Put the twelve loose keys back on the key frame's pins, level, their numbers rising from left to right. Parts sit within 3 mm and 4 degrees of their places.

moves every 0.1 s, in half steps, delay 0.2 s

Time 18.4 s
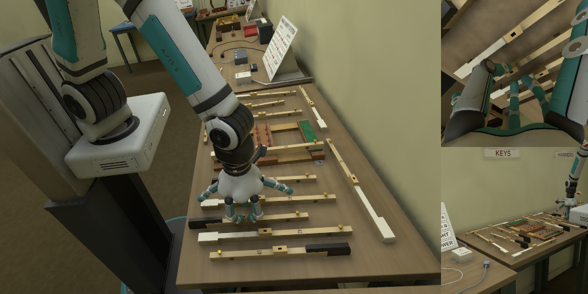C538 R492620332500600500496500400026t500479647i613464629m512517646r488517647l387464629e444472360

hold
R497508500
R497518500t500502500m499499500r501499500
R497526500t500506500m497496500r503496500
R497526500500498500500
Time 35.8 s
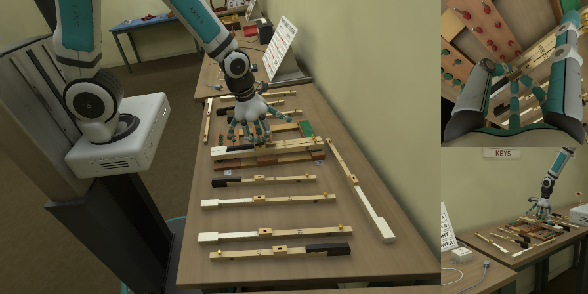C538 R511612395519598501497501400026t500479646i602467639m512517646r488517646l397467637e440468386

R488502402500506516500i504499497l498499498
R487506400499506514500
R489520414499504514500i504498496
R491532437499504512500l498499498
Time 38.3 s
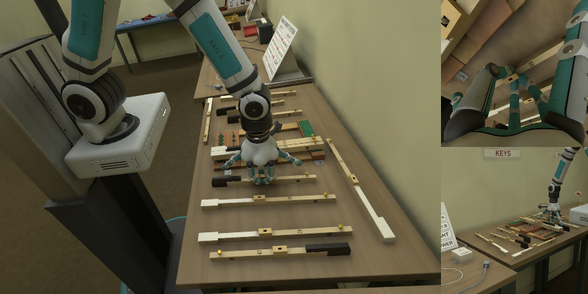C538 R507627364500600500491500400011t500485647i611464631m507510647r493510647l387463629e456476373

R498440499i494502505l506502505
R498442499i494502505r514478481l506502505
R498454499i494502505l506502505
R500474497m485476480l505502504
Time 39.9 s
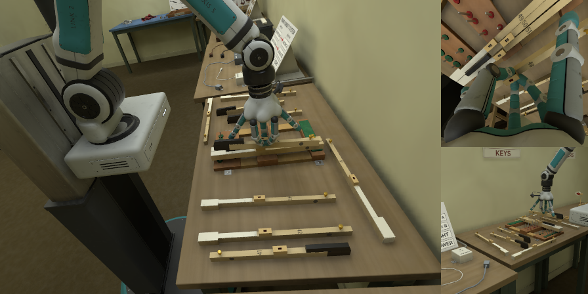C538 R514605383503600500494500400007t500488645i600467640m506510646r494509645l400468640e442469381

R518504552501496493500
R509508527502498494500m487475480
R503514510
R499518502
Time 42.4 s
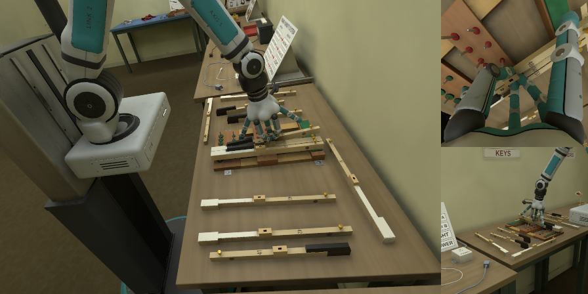C538 R520617399520598499497500400007t500488645i600467640m506509646r494509645l401468640e449472389

Rm489474480r510477482
hold
Rt500524483m490481486r509483487
R498496499t500509495m497493496r503493496
Rt500499500m500501500r500501500
R498496499
R498494499t500500499m500500499r500500499
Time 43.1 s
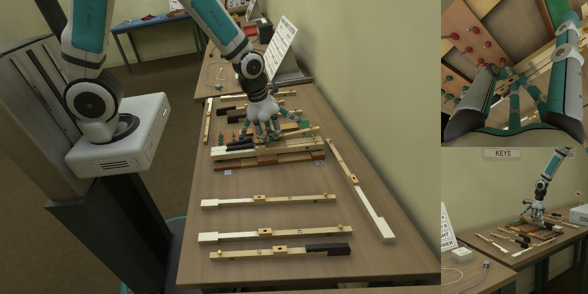C538 R520617399520598499497500400008t500487646i600467640m506510646r494510646l401468640e449472389

Rt500500499m500500499r499500499
R497492498t500498499m502502499r498502499
R497484498t500494500i504499497m505506500r495505500l496499497
R498474496t500493500i506498495r495506500l494498496
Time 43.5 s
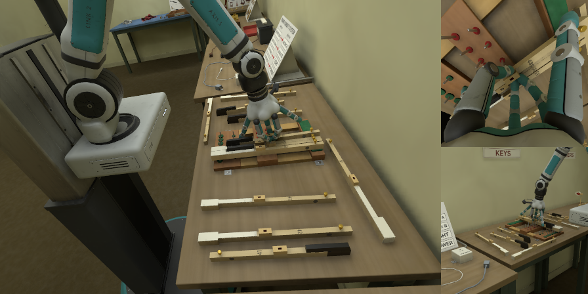C538 R520616400520598499497500400012t500485646i600467640m507511646r493511646l401468640e449472389

R496472486500502503500t500496501i510497492r497504501l490496491
R491476470501502506500t500499501l492497493
R483486444501502508500i507498494l492498493
R475494419501502508500l495499496
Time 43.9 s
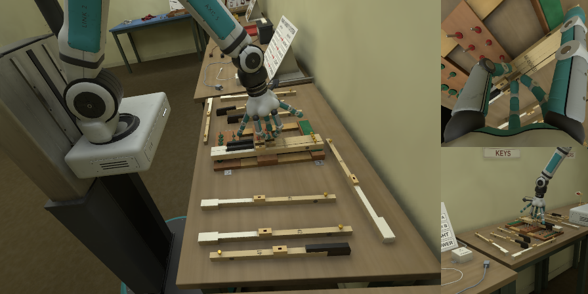C538 R520612398520598499497500400026t500478646i605466636m512517646r488516645l396466637e445470388

R471498401501502508500l497499497
R467498393500502510500i502499498
R467498393500502510500l499499499
R467500393500502510500
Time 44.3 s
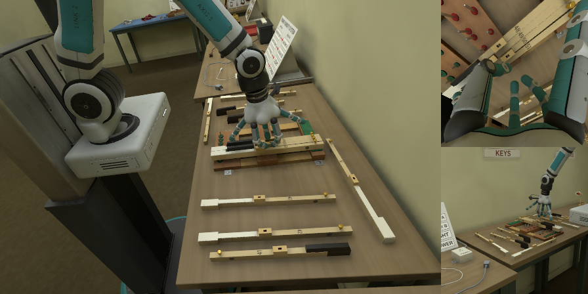C538 R515610383514599500495501400026t500479647i611464631m512517646r488517646l388464630e442469382

R468502396500504510500
R470506402500504510500
R476520420498502509500
R482534440498502509500
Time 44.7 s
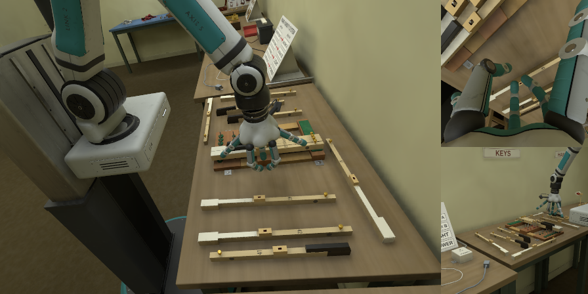C538 R508610360506600501493501400026t500479647i613463629m512517646r488517646l387463629e442469374

R489538463
R494534482
R497522495499500502500
R498510499
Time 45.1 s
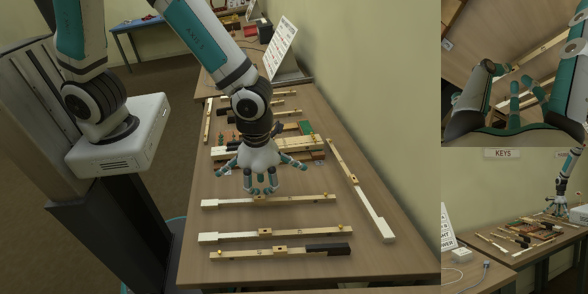C538 R504617347501600501492501400026t500479647i613463629m512517646r488517646l387463629e447472367

hold
hold
hold
hold
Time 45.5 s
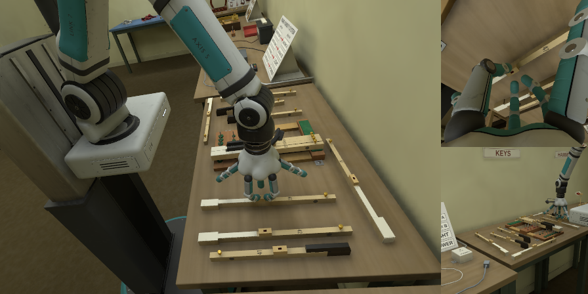C538 R504620346500600501492500400026t500479647i613463629m512517646r488517646l387463629e450474366

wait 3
R497508500
R496518499t500502500m500499500
R497526498t500505500m498496500r502497500
R497526498t500505500
R498520499t500505500m497496500r502497500
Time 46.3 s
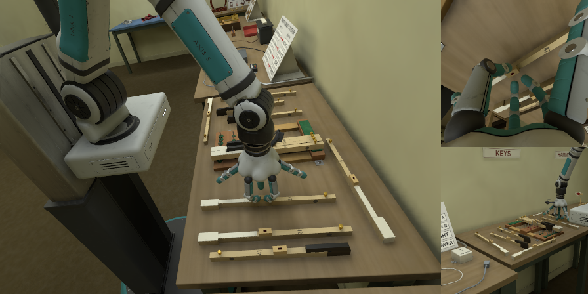C538 R504622346500600500492500400026t500479647i613463629m512517646r488517646l387463629e451475365

R497512500t500505500m497496500r502496500
R497506500t500505500m497496500r502497500
Rt500505500m497496500r503496500
Rt500506497m497495497r503496498
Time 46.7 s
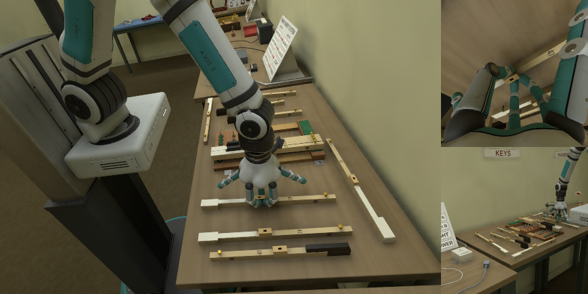C538 R504627346500600500492500400016t500486647i613463629m510513647r490514646l387463629e454477364

R498496499t500518488i497501502m491486490r509487491l503501503
R498488499t500528478i494502505m485478481r514479482l506502505
R498474499t500530475i494502505m484476479r515477480l507503506
R497454500t500530476i494502505m485475479l506502505
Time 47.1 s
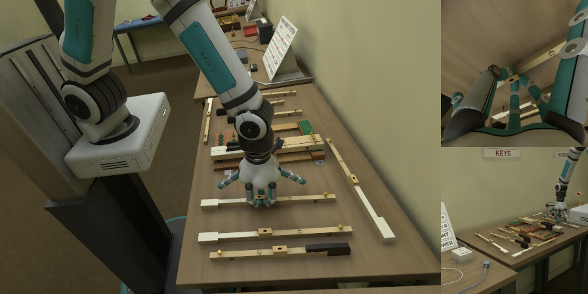C538 R504627346500600500492500400010t500488647i612463630m508512647r492512646l388463629e455477364

R497440500i494502505l506502505
R498440499i494502505l506502505
R498454499i494502504m486475480r513476482l506502504
R500474500i494502504
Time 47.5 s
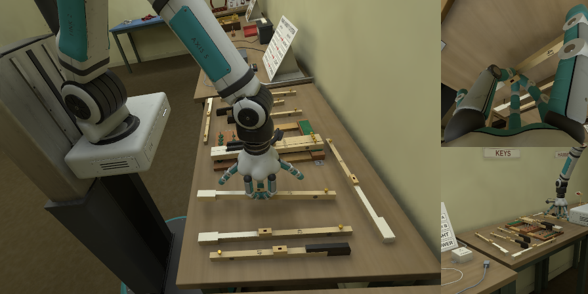C538 R504618346500600500492500400008t500490646i604466636m506512646r494512645l395466636e448473366

hold
Ri495502503m487474479r512476481l504501502
Rl505502503
R497498500i496501502l506502503
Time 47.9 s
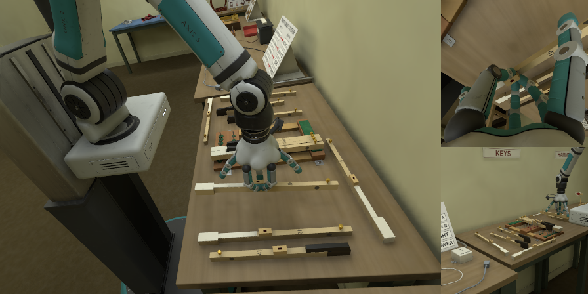C538 R504612346500600500492500400008t500490646i597468641m506511646r494511645l402468640e444471368

R498488506
R499478517i497501501l504501502
R504468544500498497500i497501501m488474479r511476481l503501502
R509462573
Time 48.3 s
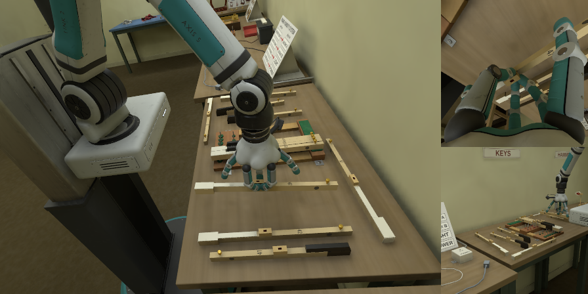C538 R504611346500600500492500400008t500490646i593469643m506511646r494511645l408470644e443470368

R510472597499498494500i498501501
R513488610499496492500
R512498614502496491500
R514498615502498491500
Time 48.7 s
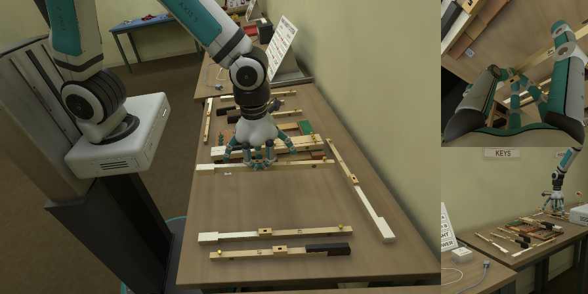C538 R506605361502600500493500400008t500490646i590470644m506511646r494511645l410471645e437467375

R512498614502498491500
R512498611501498493500t500529476m488473479r510475481l499500499
R510498594501498496500
R509500576502498497500
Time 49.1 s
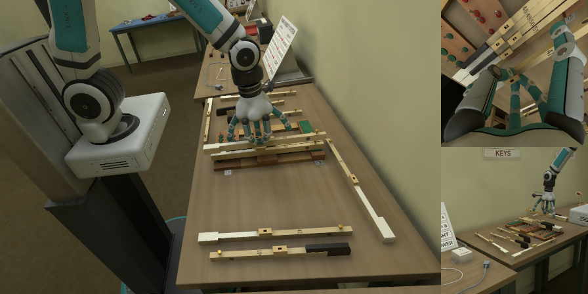C538 R509605386508600499495500400008t500490646i589471645m506511646r494511645l410471645e436467382

R506506548m489474480r510476482l501500500
R502512527
R500516510
R499518502
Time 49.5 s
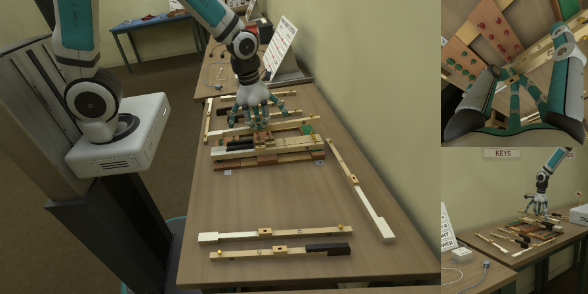C538 R512605402510599499496500400008t500489646i589471645m506510646r493510645l410471645e438468388

R497514498501498498500
R497506498
R498500499m490474481r509476483
hold
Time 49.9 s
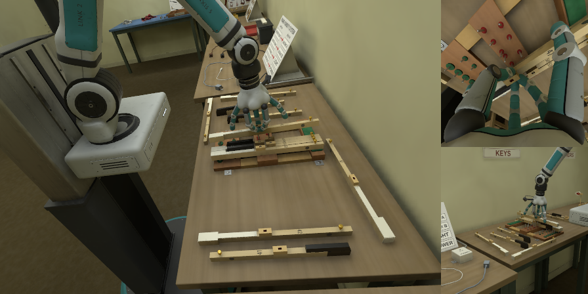C538 R512609404511599500497500400008t500489646i589471645m506510646r493510645l411471645e441469389

hold
hold
R498498493502502494500
R496500492504504488500
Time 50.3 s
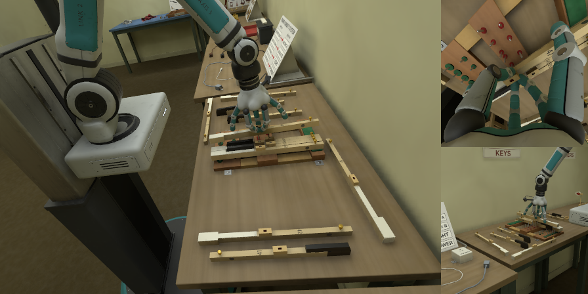C538 R512610404511599500497500400008t500489646i589471645m506510646r493510645l411471645e441469389

R495504493503504490500m491474480r508476483
R495506496501502493500
R497510498499498494500
R498510499
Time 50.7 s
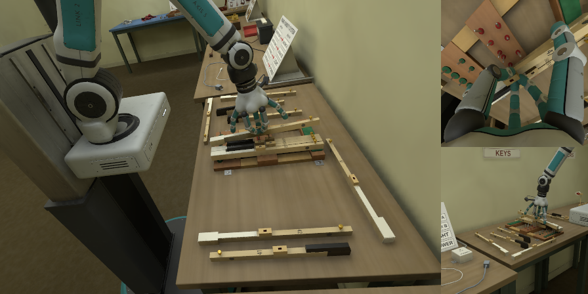C538 R512610403517599502495502400008t500489646i589471645m506510646r493510645l411471645e440468388

R497516498501498498500
R497518498501498498500t500531475m492474481r507476483
R497516498
R498512499
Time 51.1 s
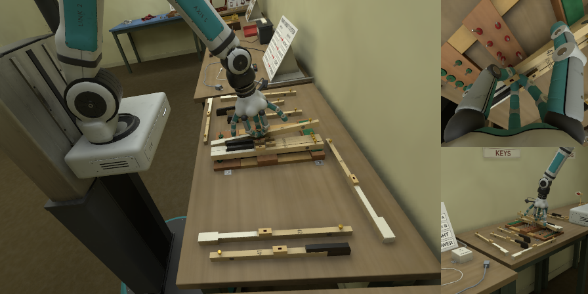C538 R511614403519598502497503400008t500489646i589471645m506510645r493510645l411471645e441469389

R498508499
R498504499
hold
hold
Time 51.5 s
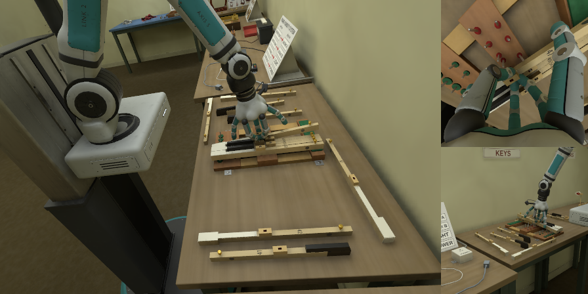C538 R511616403519598502497503400008t500489646i589471645m507510646r493510645l411471645e444470389

hold
Rt500517489m494487492r505488493
R497496498t500499500m500499500r500499500
Rm501500500r499500500
R497494498m500500499r499500500
Rt500501499m500500499r499500499
R498494499t500500499m501501499r499501499
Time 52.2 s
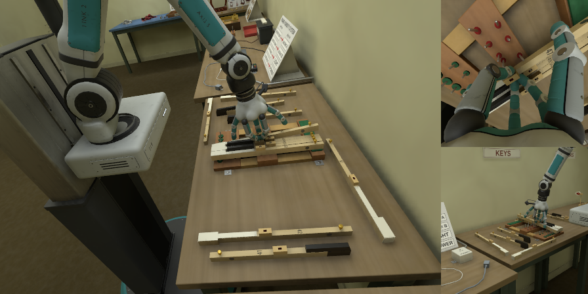C538 R511616403519598502497503400011t500486647i589471645m507511646r493511646l411471645e444470389

R498484499t500496499i502500499m503504500r497504500l498499499
R497472500t500493499i512496493m505506500r495506500l488496494
R497470510499500502500i516495491m504504501r495505501l484495491
R498474529499500504500t500497501i515495490r498503502l485495490
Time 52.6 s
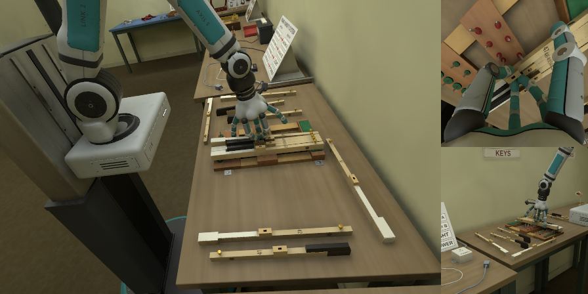C538 R512615403519598502497503400015t500485646i589471645m508513646r491513645l411471645e443470389

R498486560501498506500t500499501i512496491r500500501l489497492
R499494588499498507500i508497493l491497493
R497498607499498507500i506498495l494498495
R495498616501496508500l497499497
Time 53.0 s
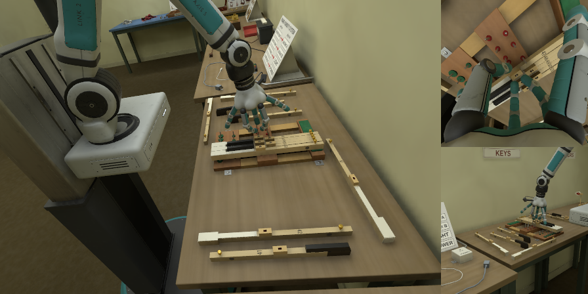C538 R511610410517599502497502400027t500479647i607465634m512517646r487518647l394465635e440469391

R494498617501496508500
R495498619501496508500
R497498620501496508500l498499498
R497498617501498508500l497499497
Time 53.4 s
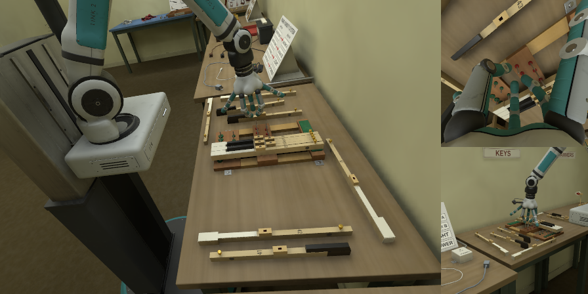C538 R510610435511599501499501400026t500479647i613463629m512517646r488517646l389464631e444472401

R496500614501498508500
R495504606501496506500
R496518586501498506500
R498532564501498506500
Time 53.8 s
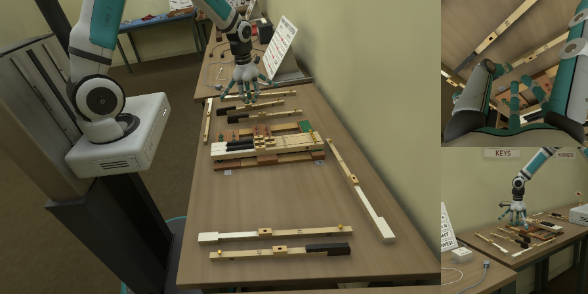C538 R510610461504600500501500400026t500479647i613463629m512517646r488517646l388464630e448479413

R499536537502498504500
R498532516
R496520505502500501500
R497510500
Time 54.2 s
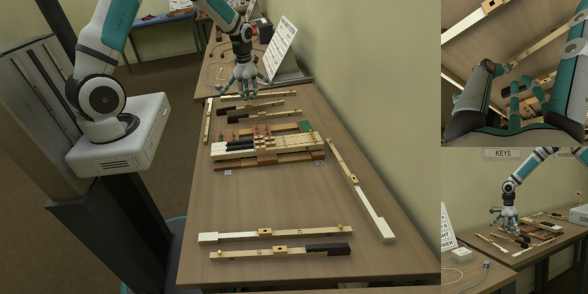C538 R510616476500600500503500400026t500479647i613463629m512517646r488517646l388464630e453486423

hold
hold
hold
hold
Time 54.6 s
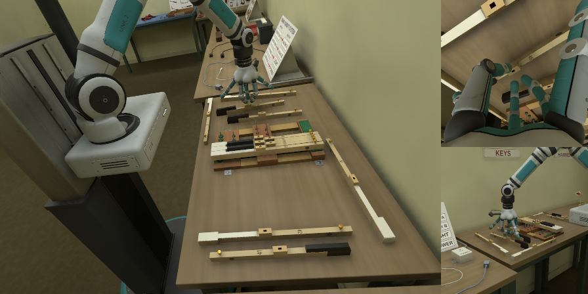C538 R509619477500600500503500400026t500479647i613463629m512517646r488517646l388464630e454488424

hold
R498498496
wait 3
R500508497
R501518496t500502500m499499500r501499500l499500499
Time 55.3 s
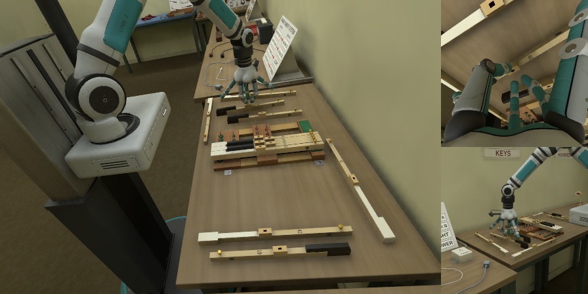C538 R509619476500600500503500400026t500479647i613463629m512517646r488517646l388464630e454488424

R501524496t500505500m497496500r503496500
R500524497t500505500
R497520498t500505500m497496500r503496500
R498514499t500505500m497496500r503496500
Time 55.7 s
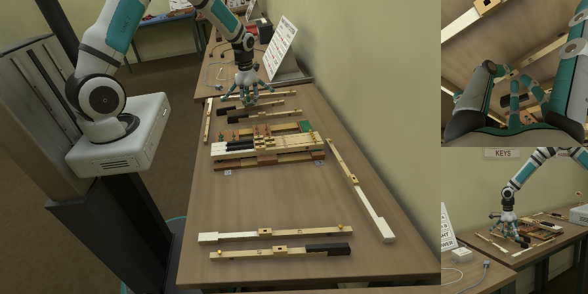C538 R510624476500600500503500400021t500482647i613463629m511515647r489515647l389464631e456490425

R498506499t500505500m497496500r503496500
Rt500502500m497495500r503495500
Rt500507496m497495497r503495497
R498496499t500519487i497501502m491486489r509486489l501500500
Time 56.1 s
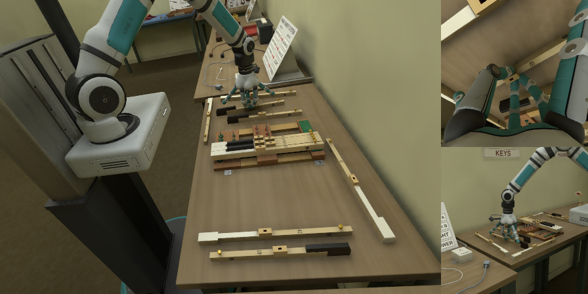C538 R510627476500600500503500400012t500486648i613463629m508512647r492512647l389464631e457492426

R498486499t500530477i495502505m485479481r514479481l504501503
R498472499t500532475i494502505m484477479r516477479l506502505
R497452498i494502505r515477480l505502504
R497438498t500530476i494502505l503501502
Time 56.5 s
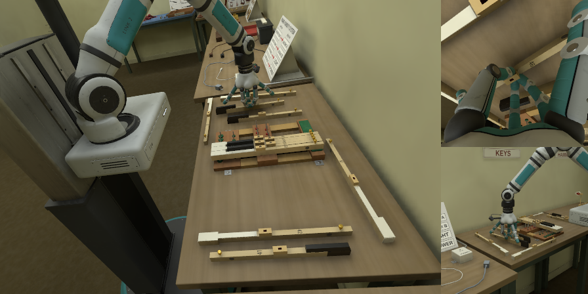C538 R510625476500600500503500400008t500488646i609465632m506510646r494510646l395466636e457491426

R498440499i494502505r514477480
R500454497i494502504
R500474497m486477480l498499499
hold
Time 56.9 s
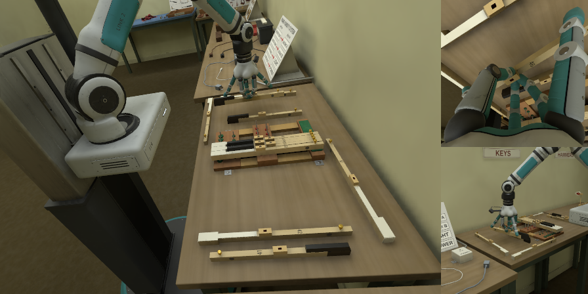C538 R510614476500600500503500400007t500489646i602467638m506510646r494510646l402468642e453486422

Ri496501503
Ri494502503r513476480
R497496498i496501502m486476480
R499488492i500500499
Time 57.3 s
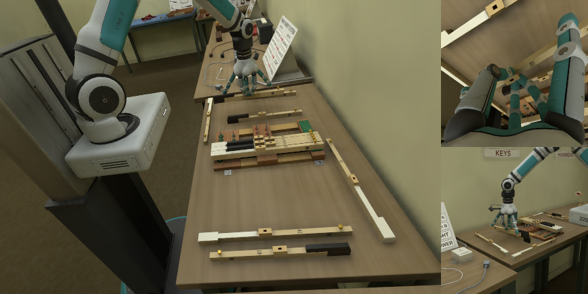C538 R510612476500600500503500400007t500488646i598468641m506510646r494510646l400467640e452485421

R501478480i498501501l501500500
R506466454501502498500
R510460426500502497500i495501502l502501501
R513472403500502497500l504502503
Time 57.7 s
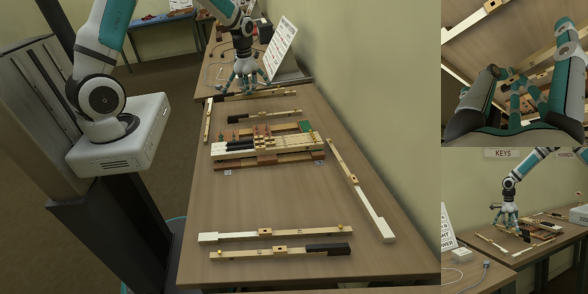C538 R510609473500600500503500400007t500488646i594470643m506510646r494510646l401468640e451483420

R513488390501502496500i497501501l505502503
R514496386499504494500
R515498384499504494500m487476480l501500500
R516498386499502494500l501500500
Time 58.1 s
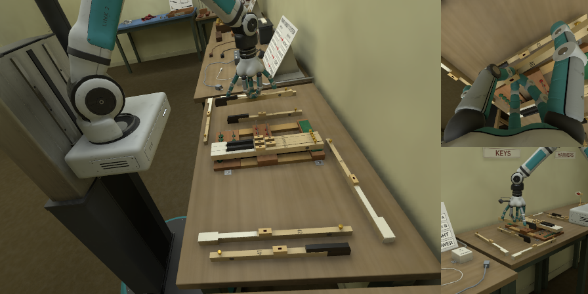C538 R513605452503600501501501400007t500488646i589471645m506510646r494510646l406469643e448476409

R516498386498502496500r512476480l502501501
R515498387498504496500
R514498392l503501501
R512498405498502499500
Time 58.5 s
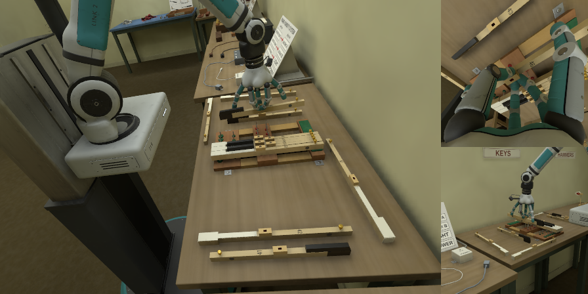C538 R517605428506600501499501400007t500488646i589471645m506510646r494510646l408470644e446472398

R510500423498502499500
R506504451
R502508471
R500514487
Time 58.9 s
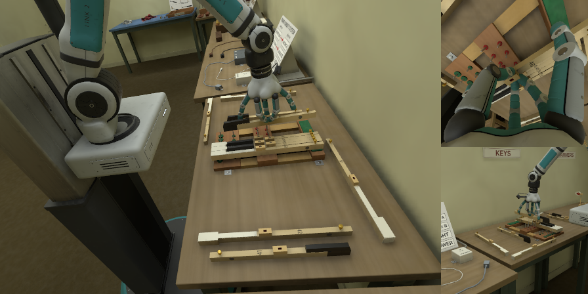C538 R520605409507600501497501400007t500488646i589471645m506510646r494510646l410471645e445471391

R498516496
R498512499
hold
R497500498
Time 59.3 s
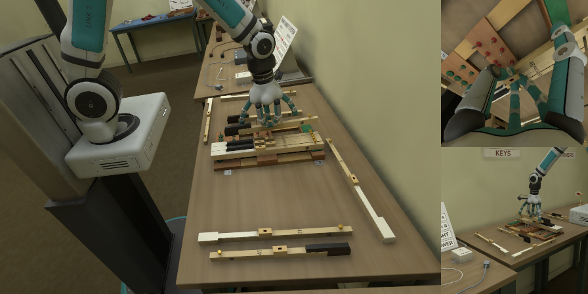C538 R521608407507600500497500400007t500488646i589471645m506510646r494510646l410471645e448472390

Rm488475480r511475481l501500501
hold
hold
R498500496502502494500
R498504496501504488500
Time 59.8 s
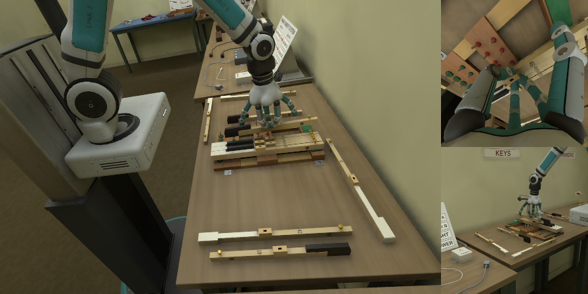C538 R520609407507600500497500400007t500488646i589471645m506510646r494510646l411471645e448472390

R495506496501504488500
R496506499502502491500
R497506498499498494500
R497510498500496497500
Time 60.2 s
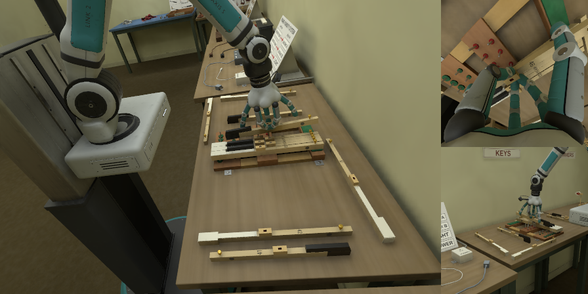C538 R520610406513599501495501400007t500488646i589471645m506510646r494510646l411471646e447471390

R497516498500498497500
R498520499
R497518500
R498512499
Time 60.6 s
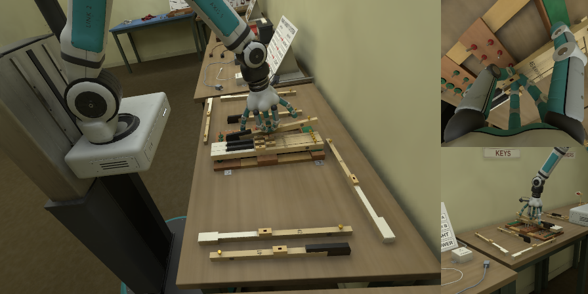C538 R520613406516599501496501400007t500488646i589471645m506510646r494510646l411471646e448472390

R498508499
hold
R498500499
hold
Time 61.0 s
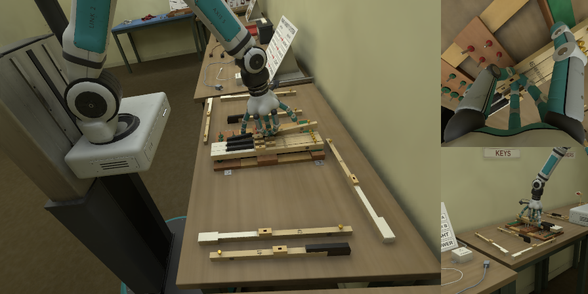C538 R520616406516599501496501400007t500488646i589471645m506510646r494510646l411471646e450473391

hold
Rt500517490m494486491r506487492
Rt500499500m500499500r500499500
R498496499m500501500r499500500
Rm500500499r500500499
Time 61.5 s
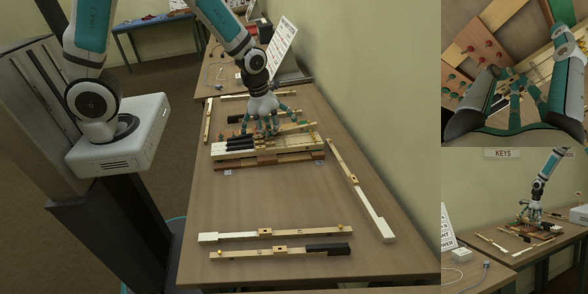C538 R520617406516599501496501400008t500488646i589471645m507510646r494510646l411471646e450473391

R498494499t500500499m500500499r500500499
R497492498r500500499
R497482498t500496499i502499499m503503499r497503499l498500499
R498474496502498501500t500493500i512496494m505505500r495505500l488496493
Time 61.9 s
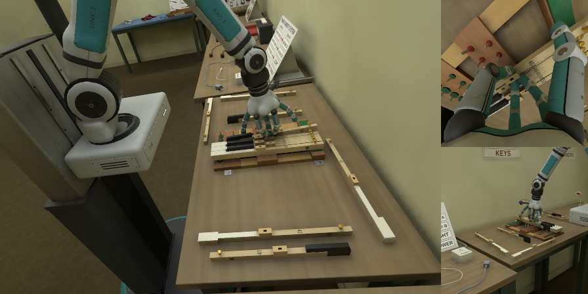C538 R520616406516599501496501400013t500486646i589471645m508512646r493512646l411471646e450473391

R507470488502492501500i516495491l484495490
R519474476500482503500i515495490l484495489
R536484457499464504500i511496492l488496491
R551494441498448506500i509497493l491497493
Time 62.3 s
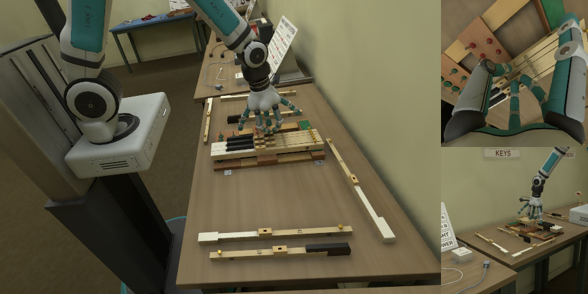C538 R521611405515599502501502400025t500479646i601467639m512516646r489516646l399467639e447472390

R564500428498438506500i506498495
R570500421498432506500i503499497
R573498415496428505500l499500499
R575498414496424502500
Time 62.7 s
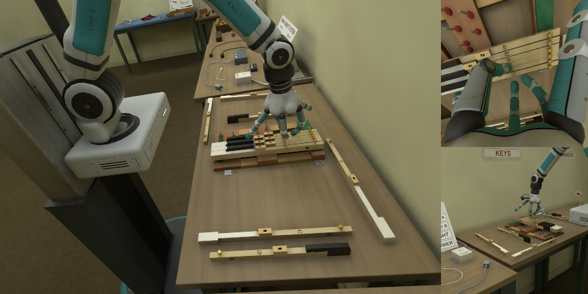C538 R533610392509599506539501408027t500479646i611464631m513517646r488517646l388464630e454475385

R575498414496424502500i503499497
R575500414495424503500i503499497l498499498
R574502416493426502500
R570504421493428499500l498499498
